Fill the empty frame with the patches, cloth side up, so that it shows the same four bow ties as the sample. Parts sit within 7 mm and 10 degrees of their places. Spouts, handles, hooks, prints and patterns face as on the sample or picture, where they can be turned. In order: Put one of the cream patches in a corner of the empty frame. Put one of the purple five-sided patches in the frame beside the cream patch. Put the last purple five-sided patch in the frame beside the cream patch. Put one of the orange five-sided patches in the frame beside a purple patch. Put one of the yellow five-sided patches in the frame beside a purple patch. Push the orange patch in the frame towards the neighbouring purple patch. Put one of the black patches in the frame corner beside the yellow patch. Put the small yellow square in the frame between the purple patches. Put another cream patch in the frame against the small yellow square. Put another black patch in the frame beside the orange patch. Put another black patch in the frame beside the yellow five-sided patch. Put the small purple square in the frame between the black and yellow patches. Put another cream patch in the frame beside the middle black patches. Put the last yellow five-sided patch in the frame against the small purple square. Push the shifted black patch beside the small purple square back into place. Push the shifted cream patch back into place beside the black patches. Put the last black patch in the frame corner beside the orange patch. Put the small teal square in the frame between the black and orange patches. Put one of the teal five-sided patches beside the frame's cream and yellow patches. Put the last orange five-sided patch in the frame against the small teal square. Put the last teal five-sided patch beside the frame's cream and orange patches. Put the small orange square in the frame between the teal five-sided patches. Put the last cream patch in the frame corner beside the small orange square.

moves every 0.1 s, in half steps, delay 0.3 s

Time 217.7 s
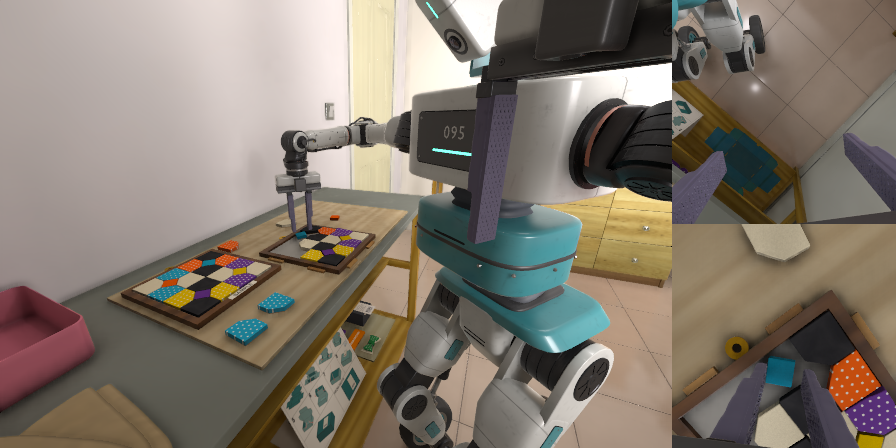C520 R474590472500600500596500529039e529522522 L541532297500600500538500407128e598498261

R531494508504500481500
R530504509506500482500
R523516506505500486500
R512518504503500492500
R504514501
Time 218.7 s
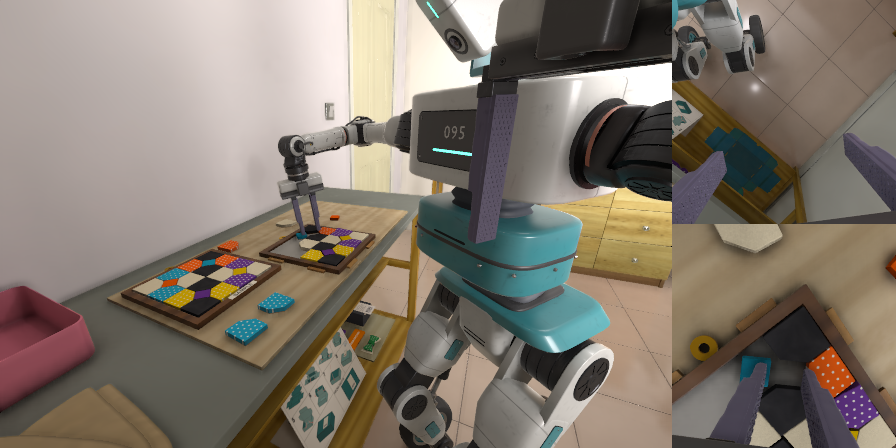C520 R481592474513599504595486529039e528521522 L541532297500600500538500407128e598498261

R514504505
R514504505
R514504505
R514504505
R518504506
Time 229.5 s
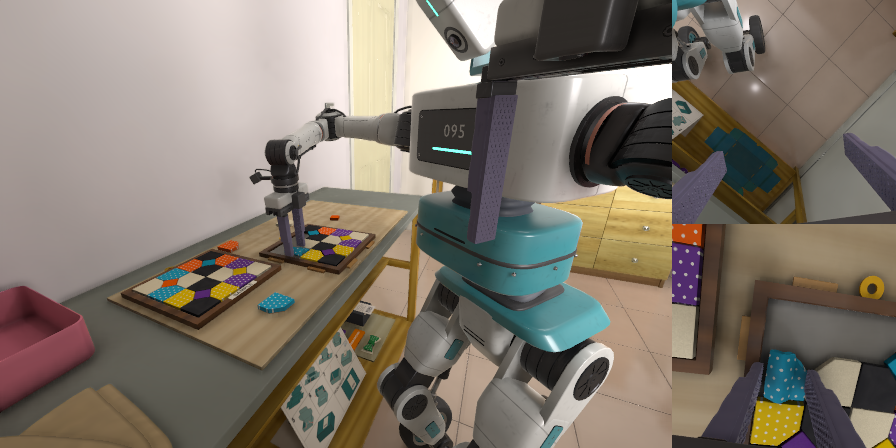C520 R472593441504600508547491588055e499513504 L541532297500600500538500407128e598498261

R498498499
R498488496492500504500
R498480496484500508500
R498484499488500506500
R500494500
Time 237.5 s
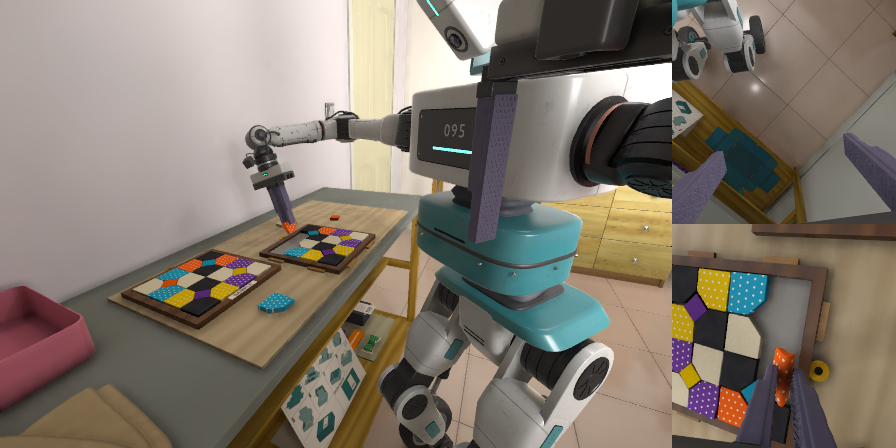C520 R469583469529594484417534544015e516517517 L541532297500600500538500407128e598498261

hold
hold
R497526500
R494548501
R489538505506500512500
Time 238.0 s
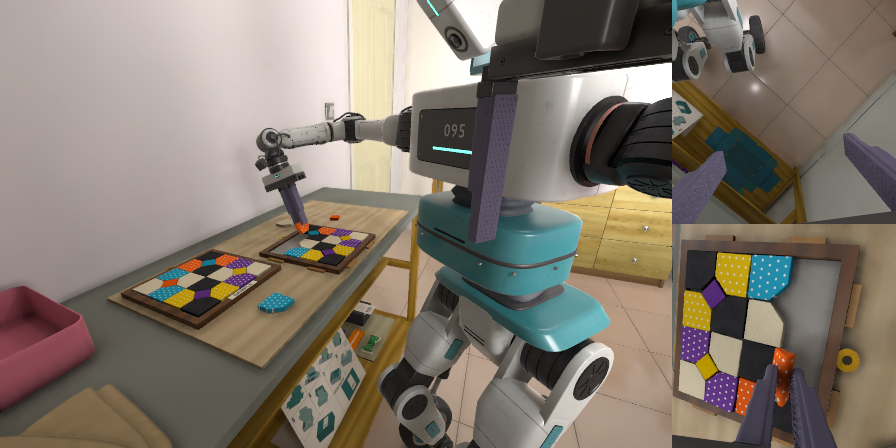C520 R474585470531593483417536544015e518517518 L541532297500600500538500407128e598498261

R485518507514500525500
R493508503518500533500
R501504498517500532500
R504502498508500520500
hold
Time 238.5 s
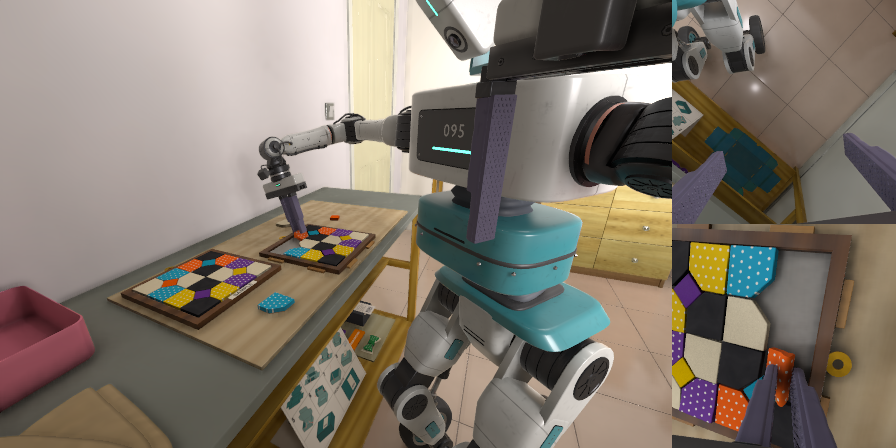C520 R472592471521597490414523546015e521518519 L541532297500600500538500407128e598498261

R500500500500500500500
R500500500500500500540
R500500500500500500540
R500500500500500500540
R501500498500500500540
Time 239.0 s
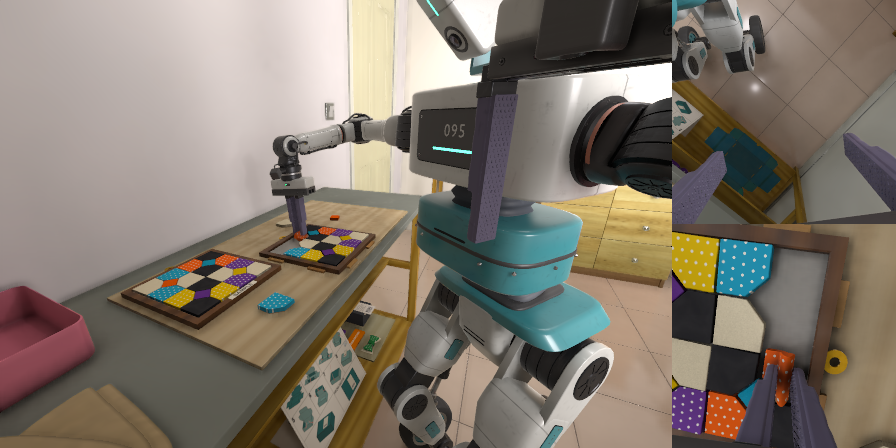C520 R472593471508600496412509546015e525518521 L541532297500600500538500407128e598498261

R501500498500500500522
R500500500
hold
hold
R500498500
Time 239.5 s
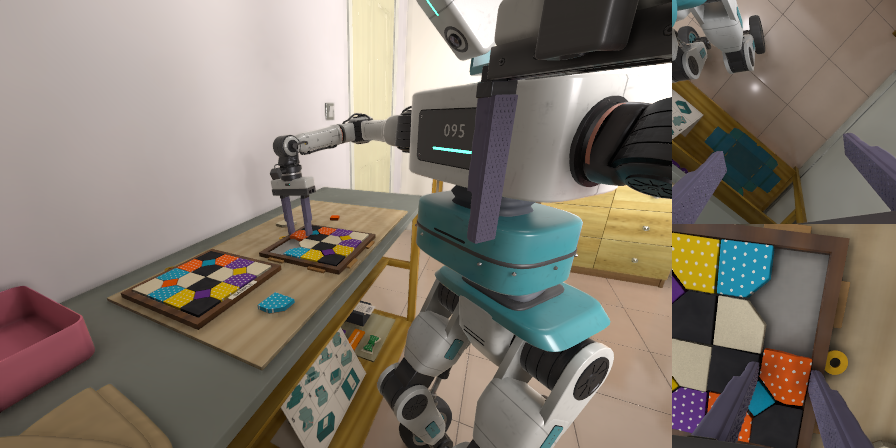C520 R472593471508600496412509547063e525518521 L541532297500600500538500407128e598498261

R497488500504500508500e509506501
R496480502508500516500e517508504
R499484502506500512500e513506502
hold
hold
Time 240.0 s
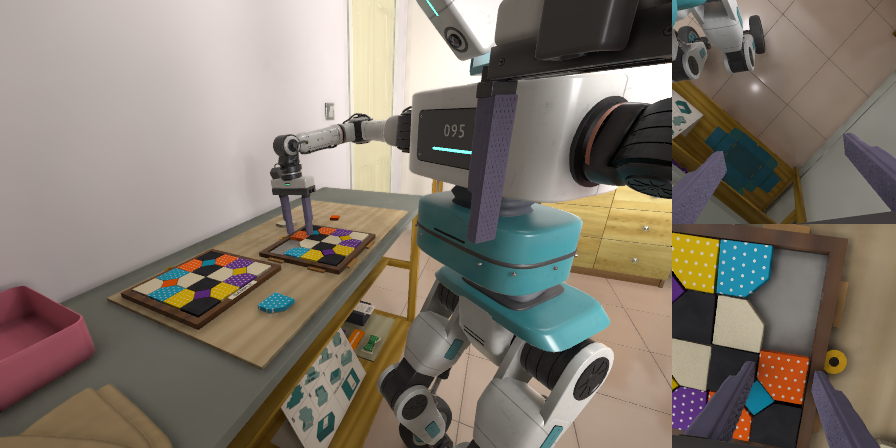C520 R472591471504600498412505547063e527519521 L541533297500600500538500408128e598498261

hold
R476496513506500509500
R457494523511500520500
R459504523511500520500
R471514516507500515500
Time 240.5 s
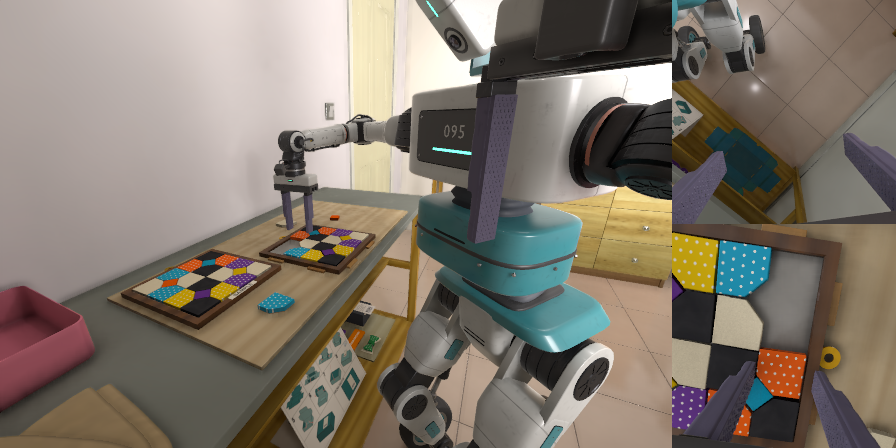C520 R471589471500600500412500547063e527519521 L541532297500600500538500407128e598498261

R486516510504500508500
R495514504
R499508502
R500504503
hold
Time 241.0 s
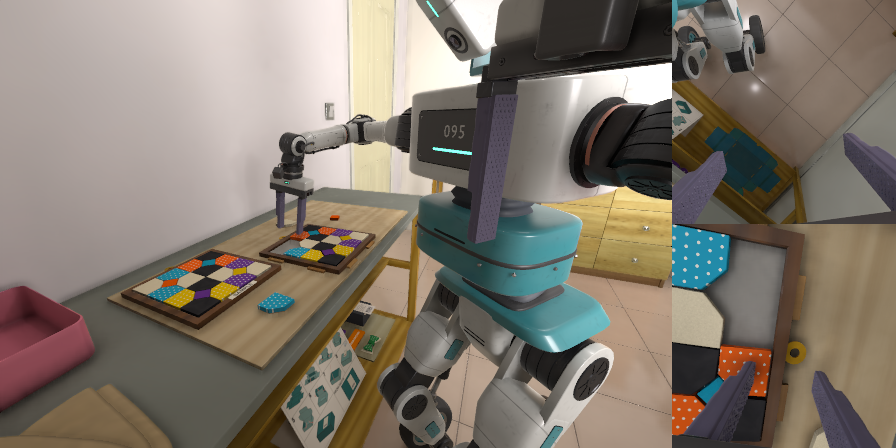C520 R463592476487599507413485546063e527519522 L541532297500600500538500407128e598498261

R502502504
R502500504
R500498503
R503490500500500497500
R508484496498500496500
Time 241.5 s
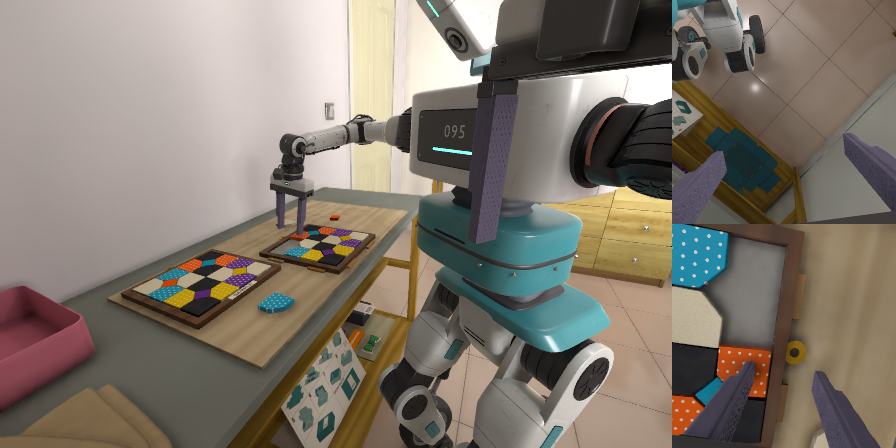C520 R464592476487599507413485546062e528519522 L541532297500600500538500407128e598498261

R517484490496498492500
R521486488495500489500
R514492490
R505498496
R502500501498498499500
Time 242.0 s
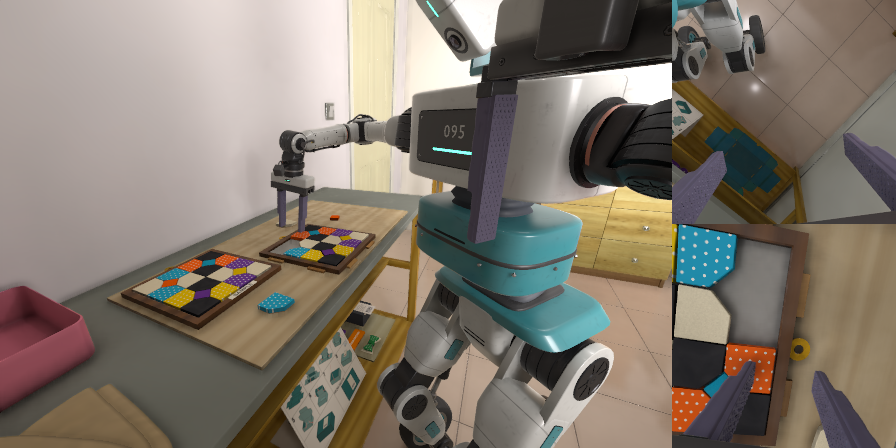C520 R466589475491600505412490546063e528519522 L541532297500600500538500408128e598498261

hold
R500500500500500500500
hold
hold
R500494486500494500483
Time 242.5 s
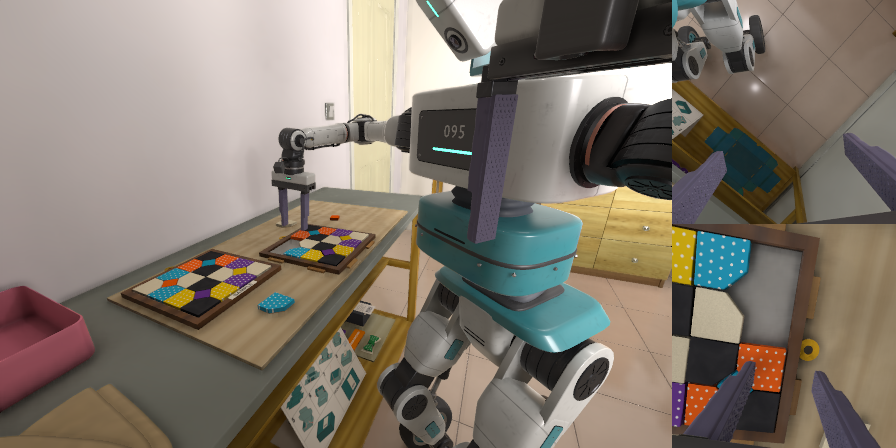C520 R467588474493600504412493546063e528519522 L541532297500600500538500407128e598498261

R502486467500484500500
R501482440500472503500
R500484417500460503500
R503488399500452503500
R503490389500448503500e427482458
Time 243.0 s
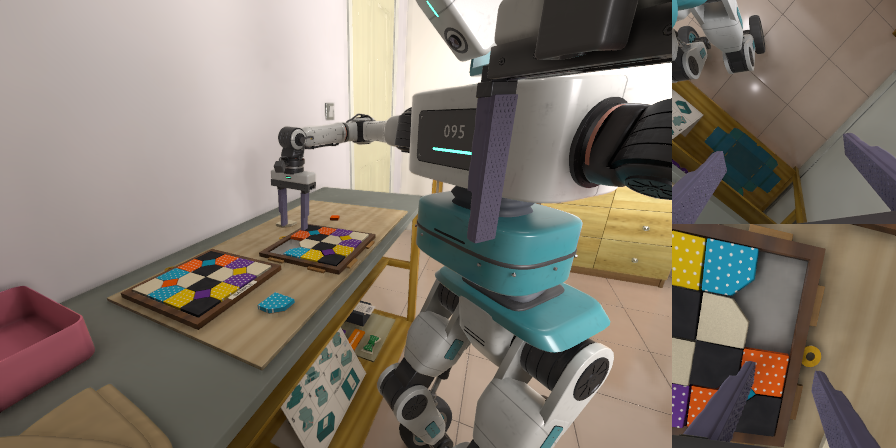C520 R468585467492600503407491535045e524518520 L541532297500600500538500407128e598498261

R502492386500446503500e423474450
R502494386498446503500
R501498388498446503500
R504500387498446503500
R504504387498446503500
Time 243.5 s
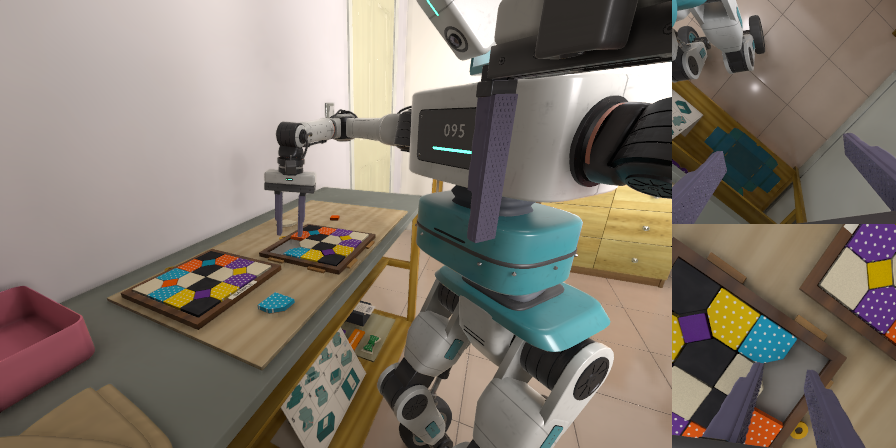C520 R468583440489599500401489492046e503513508 L541532297500600500538500407128e598498261

R502506386496446502500
R502508386496446502500e447488416
R503510389496448502500
R502512396496452502500
R503516409496456502500
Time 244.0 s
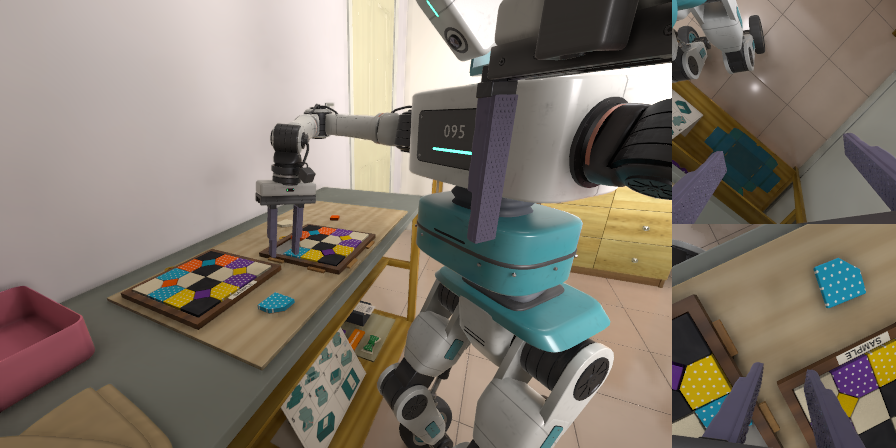C520 R469584409488599493418486444046e485510486 L541532297500600500538500407128e598498261

R501516432496468502500
R498516457496480502500
R499510480499490502500
hold
hold
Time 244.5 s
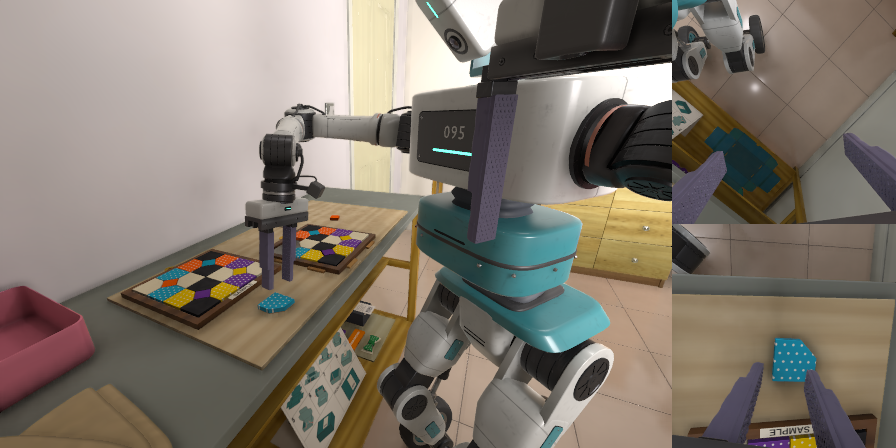C520 R470588385491599486446484417046e478511469 L541532297500600500538500408128e598498261

hold
hold
R499508502498500499500
R500516503
R501524506
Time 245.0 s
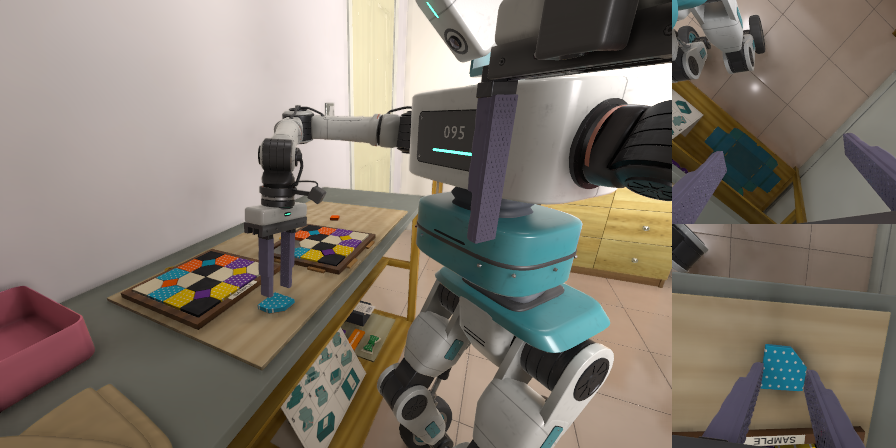C520 R470589384491599486448483416046e478511468 L541532297500600500538500407128e598498261

R500528503
R500526500
R500520500
R500514500
hold
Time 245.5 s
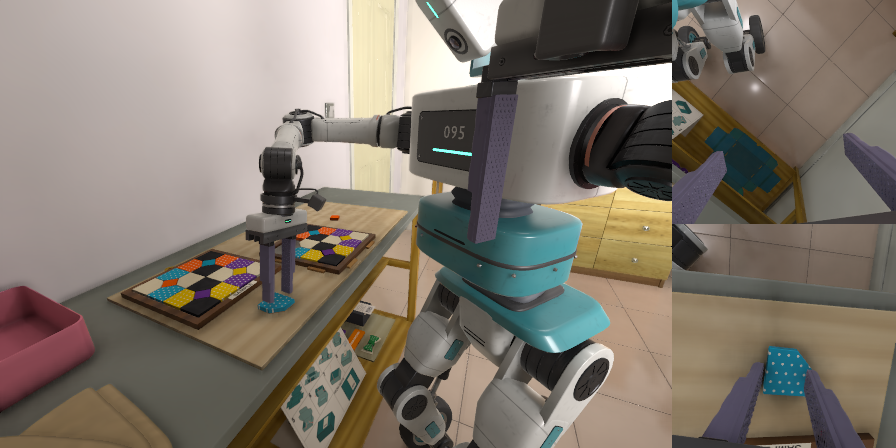C520 R470594385492599485448483416046e478515468 L541532297500600500538500407128e598498261

R500510500500500500500
R500510500500500500468
hold
hold
hold
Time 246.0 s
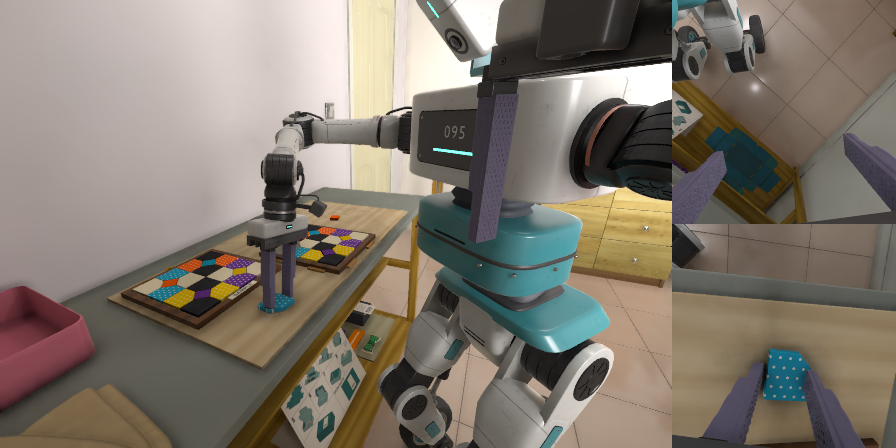C520 R470595385490598484449482416045e478515469 L541532297500600500538500407128e598498261

hold
hold
R507508510
R507496510505500496493
R506476516505500496504
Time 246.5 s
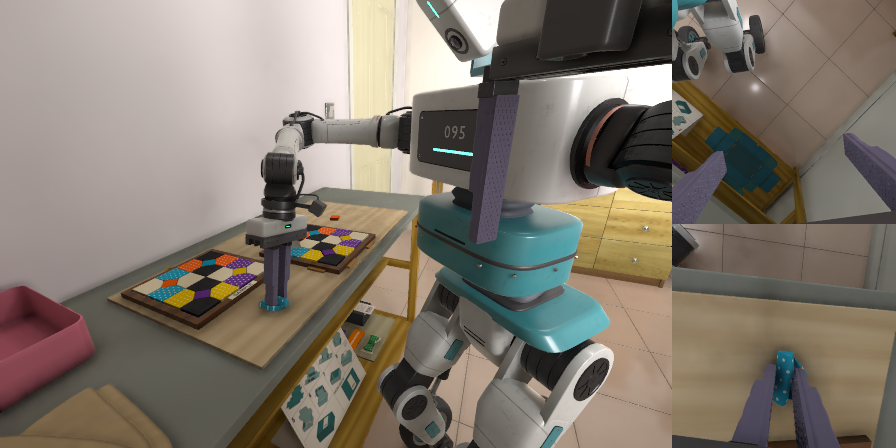C520 R469595383489598483449480416019e478515469 L541532297500600500538500408128e598498261

R501450520500500500500e508472523
R497444539497498500500e519468550
R494454564496498502500e530484575
R494472584495498504500e543500592
R492488595495498504500e556506604
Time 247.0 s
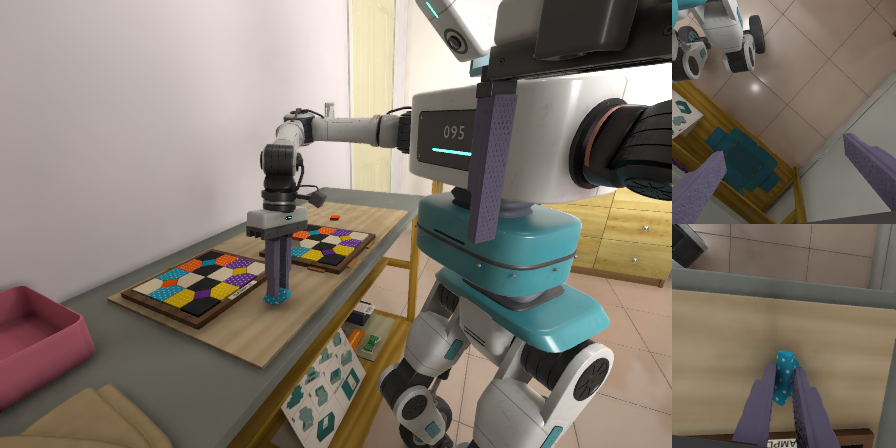C520 R469588388490598484449482416019e480510475 L541532297500600500538500407128e598498261

R494500599493498503500
R493502600493498503500
R493502600495498504500
R493502600495498504500
R493502600494496505500
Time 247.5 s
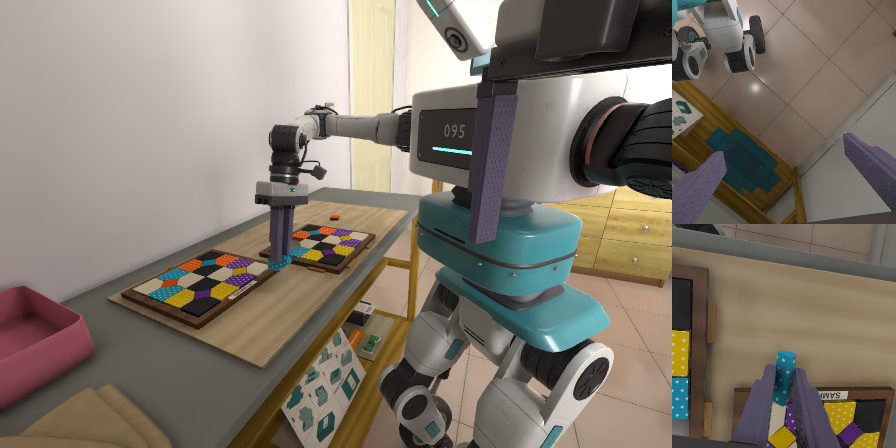C520 R468583412488597478451475416019e497513502 L541532297500600500538500407128e598498261

R490500601492496504500
R491500596493498503500
R494502589496498502500
R496504571498498503500
R495510548498500503500
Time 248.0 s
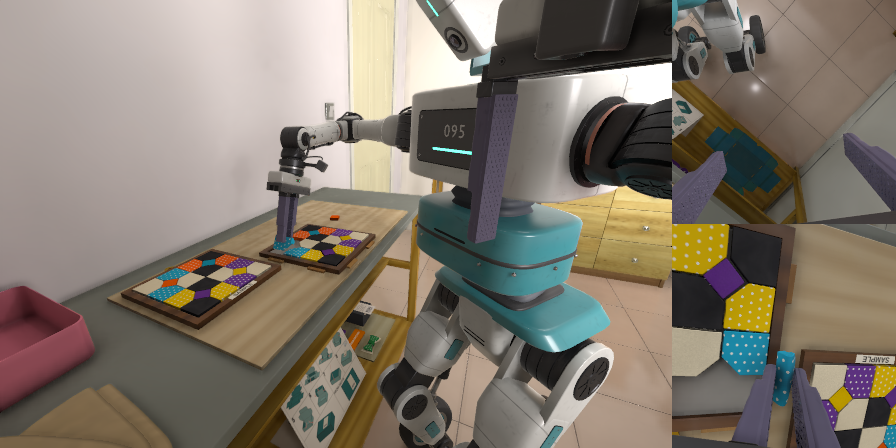C520 R465583439485594470455466417019e524518520 L541532297500600500538500407128e598498261

R496510527
R499506512500500500500
hold
hold
hold
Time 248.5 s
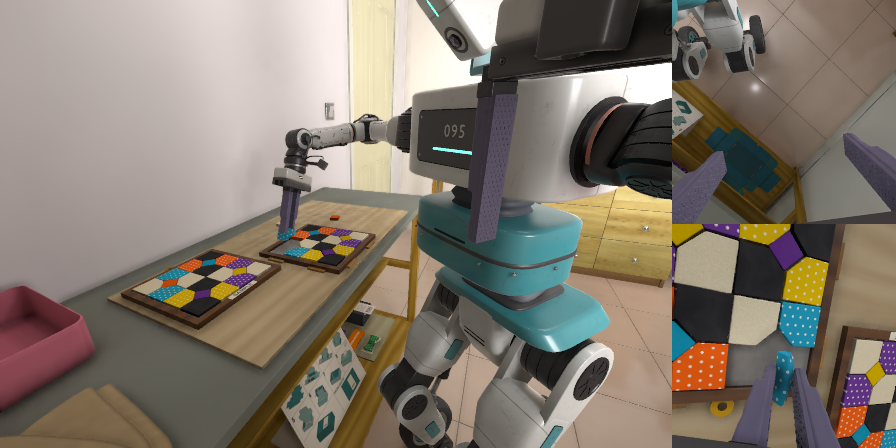C520 R464584454483593468456463418019e534519523 L541532297500600500538500408128e598498261

R500524500e497504498
R500546500504500498500e489508495
R504538505516500492500e467500491
R505516511526500487500
R500508507532500483500
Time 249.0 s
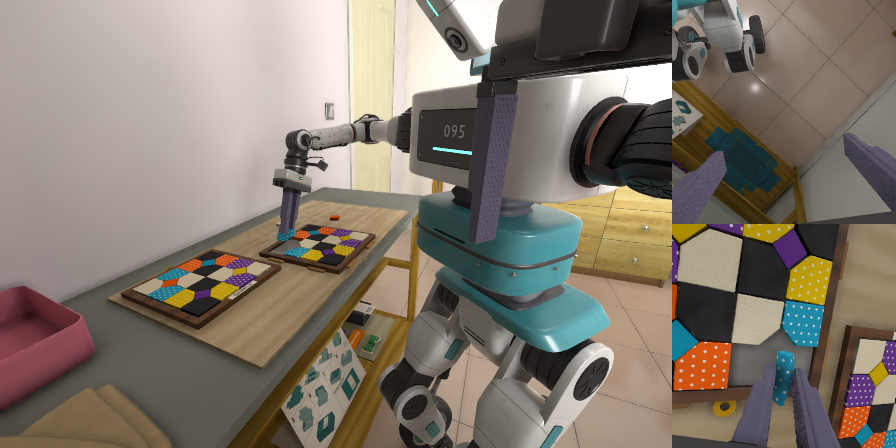C520 R465590454484594469456465417019e533520523 L541532297500600500538500407128e598498261

R494510501532500483500
R494508498520500489500
hold
R500498500500500500500
R500500500500500500540
